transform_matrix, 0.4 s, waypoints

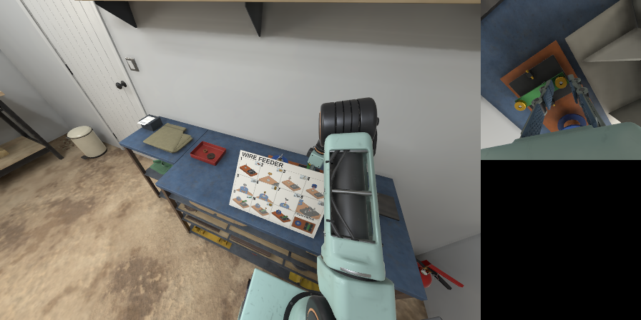R 612 29 886, -3 1 -100, -95 31 3, 37. Base. Camera -5 165 1542, 65 26 -71, 37 -93 0
matrix: -0.313 -0.949 -0.029 0.612 -0.950 0.313 0.007 0.029 0.003 0.030 -1.000 0.886; gripper: 0.037
base: 0.000 0.000 0.000

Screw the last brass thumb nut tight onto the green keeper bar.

matrix: 0.542 -0.839 -0.036 0.613 -0.840 -0.543 0.012 0.028 -0.029 0.024 -0.999 0.886
